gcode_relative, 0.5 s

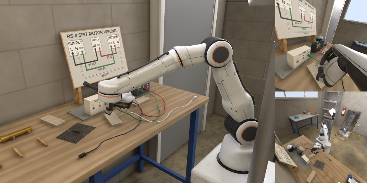R 587 261 917, 47 -13 -87, 23 -94 26, 0, tips 24 51 154, 27 78 157, 9 64 89, -14 61 79, -31 59 72. Base. Camera -216 930 1407, 64 -68 -36, -73 -68 -1

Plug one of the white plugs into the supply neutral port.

G91 G1 X63.7 Y-15.6 Z-26.1 A-2.3 B-0.1 C-13.1 S0.0
